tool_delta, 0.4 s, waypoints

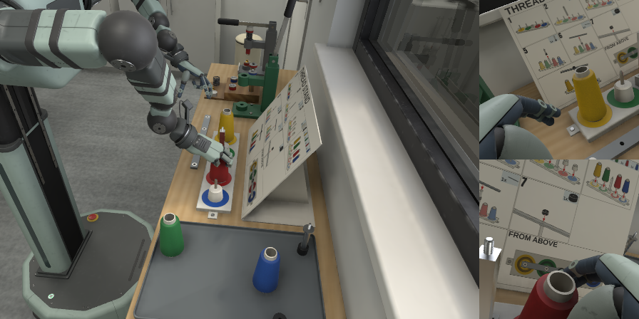R -17 583 727, 28 86 42, 88 -5 -48, 46, tips 13 9 105, 21 66 106, 5 67 106, -9 36 47. L -116 550 1019, 3 86 -50, -100 7 7, 81, tips 13 11 103, 20 -89 104, 5 -89 105, -8 -34 56. Base. Camera 1430, 4 62 78, 100 -7 0

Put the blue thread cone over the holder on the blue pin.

R500500500500500500509t500497500i499506500m500506500r500497508 L500500500t500500500i500500500m500500500r500500500 B500500500
